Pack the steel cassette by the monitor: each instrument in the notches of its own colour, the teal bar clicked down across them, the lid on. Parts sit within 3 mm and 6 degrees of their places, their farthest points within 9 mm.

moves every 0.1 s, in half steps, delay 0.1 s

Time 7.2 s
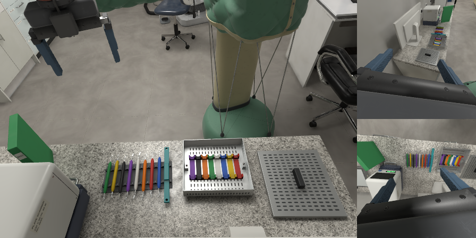C548 R448563349500600500596500529110e404563454 L659562335415537464475531592110e734628442

R501450503e503450491 L501452503e494454494
R501448504e503450491 L501450504e496454494
R501458504e503452492 L501458504e495458496
R503472503e502460494 L503472503e494470500
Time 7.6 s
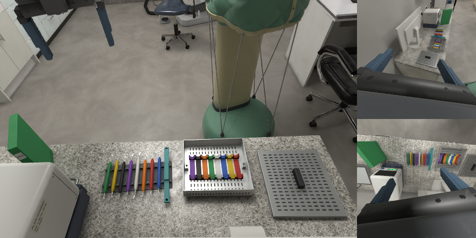C548 R448554349500600500596500529110e404554454 L659553335415537464475531592110e734619442

Re503476492
R501494503
L501498503
hold
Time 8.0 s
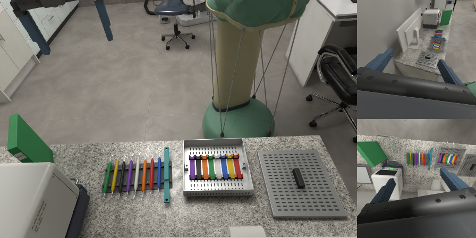C548 R448553349500600500596500529110e403552454 L659552335415537464475531592110e734618443

hold
R504504508499486504495
R503516509499470508490
R503524511501462511500
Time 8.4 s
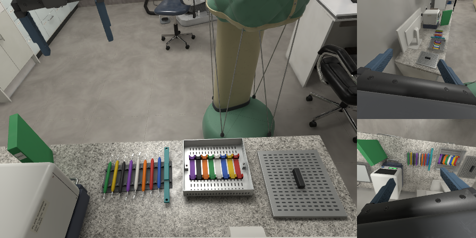C548 R448555349497600500592502538110e403552455 L659551335415537464475531592110e734617443

R503524511501462511486e501512496 Le496498494
R503524509499462510500e504518495
R505522510498460512495e504522495
R505522510498460512500e504518495
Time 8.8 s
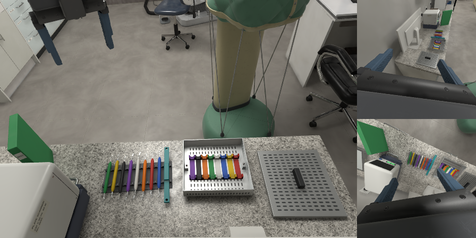C548 R449561351490599498578509561091e403557456 L659551335415537464475531592110e734617443

R505522510499462510495e499512502
R503524509501462511500e498508506
R503526511501462511495
R504520508499462510500
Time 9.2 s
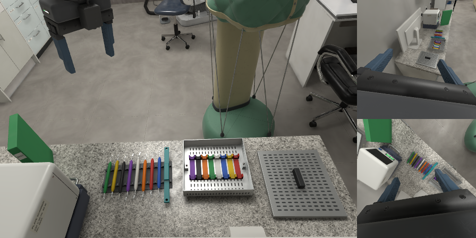C548 R449566352483598494557515581081e403560459 L659551335415537464475531592110e734617443

R505522510499462510495
R505522510501462511500
R505524510501462511495
R504522508499462510500
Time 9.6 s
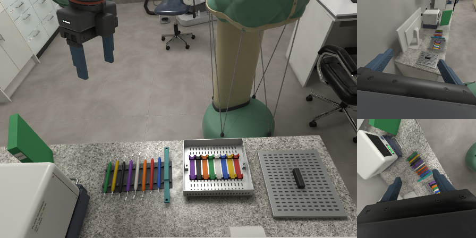C548 R450572353479597489533518593071e402563462 L659551335415537464475531592110e734617443

R504524508499462510496
R506524508499462510500
R505522510499462510495
R506522508498460512500
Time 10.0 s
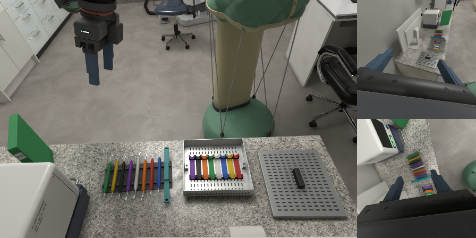C548 R451577354475595482505520598062e402567466 L659551335415537464475531592110e734617443

R506524508501462511495e501522511
R506522508501462511500e501522511
R506522508499462510495e501520515
R506524508499462510500e497510522
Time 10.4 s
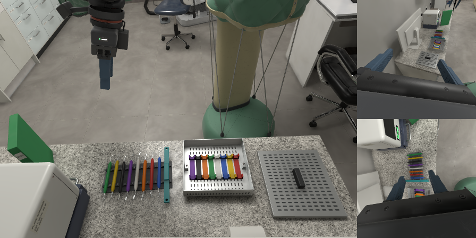C548 R451583356474593475476519595052e402572471 L659551335415537464475531592110e734617443

R506522508499462510495
R505524510499462510500
R506522508499462510495
R508524509501462511500e503528516
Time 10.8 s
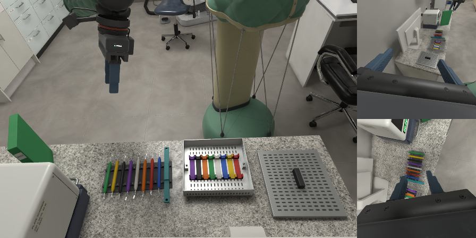C548 R452588357475591467450517585042e401576477 L659551335415537464475531592110e734617443

R508524509501462511496e506536513
R506522506499462510500e505528516
R508522509499462510495e501514523
R508522509499462510500
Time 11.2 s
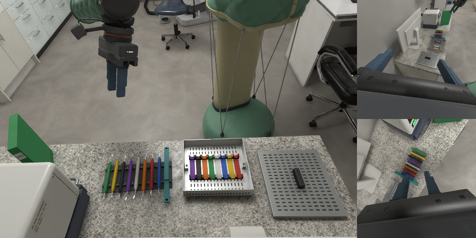C548 R453594358478589461428512568033e403583482 L659551335415537464475531592110e734617443

R508524509499462510495e503520522
R508524509499462510500e506524519
R508524509499462510495e508532520
R508522509499462510500e506524519
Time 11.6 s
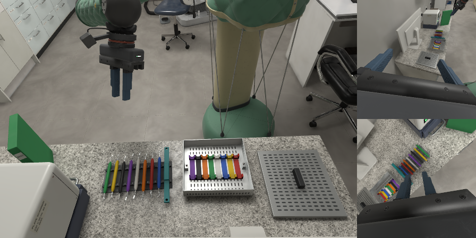C548 R455600359483588455412507546023e404589489 L659551335415537464475531592110e734617443

R508522509499464510497e504516518
R508518509499468510500
R506514506499474508500
R504508506501484504500
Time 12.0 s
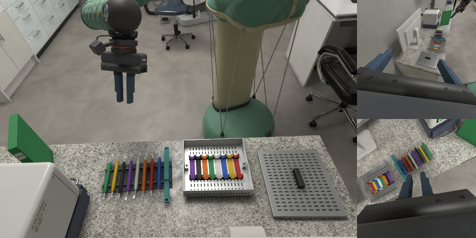C548 R456604360488587451403500525020e405592494 L659551335415537464475531592110e734617443

hold
hold
hold
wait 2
R503492505
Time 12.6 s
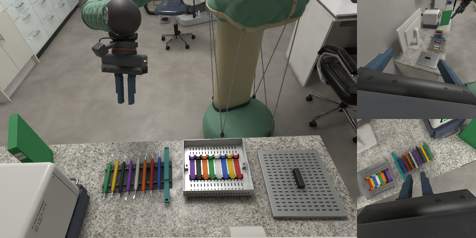C548 R456605360489587451402500522020e405592494 L659551335415537464475531592110e734617443

hold
hold
hold
R507514504498496499500e508520496
R514534503496492499491e514540503
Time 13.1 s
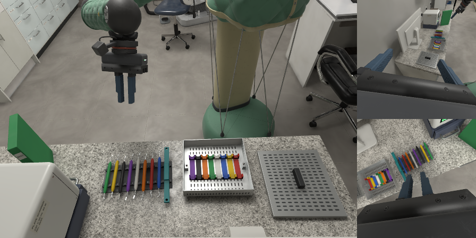C548 R456605361489587451402500522020e405594495 L659551335415537464475531592110e734617443

R520560503496486501500e515540513
R525580500496480501500
R530596499494476500500
R532602494492474499500
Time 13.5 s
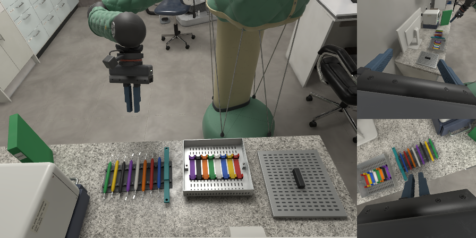C548 R460619360495585448401500511011e408601500 L659551335415537464475531592110e734617443

R528604486493476502500
R522600478496482501500
R516586472
R510566472498498499500
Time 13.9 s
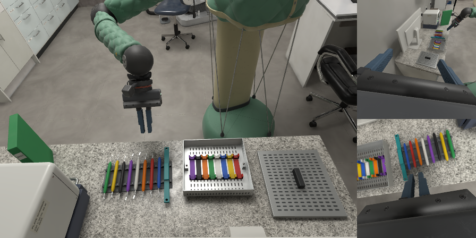C548 R466640356502583445400500496011e409603500 L659551335415537464474531592110e734617443

R505542479
R502522488
R501506496
hold
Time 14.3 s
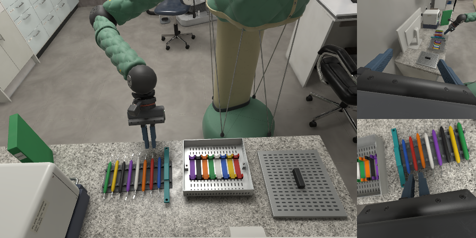C548 R466649352502583444400500496011e409603496 L659551335415537464475531592110e734617443

hold
hold
R501514490
R503530480
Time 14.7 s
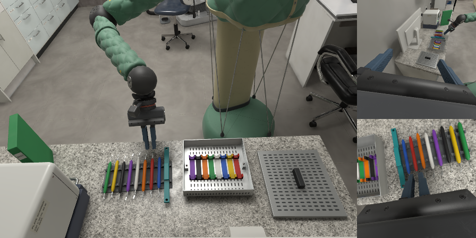C548 R466650351502583444400500496011e409603495 L659551336415537464475531592110e734617443

R503532480
R501522485
R502510494
R503500499
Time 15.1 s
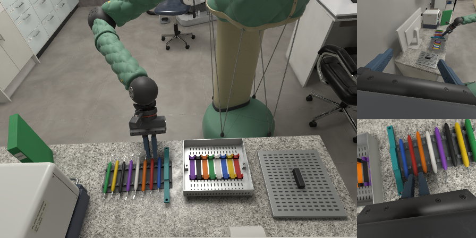C548 R467656347502583444400500496011e409603491 L659551335415537464475531592110e734617443

hold
hold
R499498502500498500489
hold
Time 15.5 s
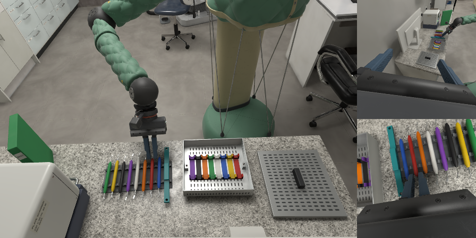C548 R467656347503583444400500496011e409602491 L659551335415537464475531592110e734617443

hold
hold
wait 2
R501482503
R503466503e500498487
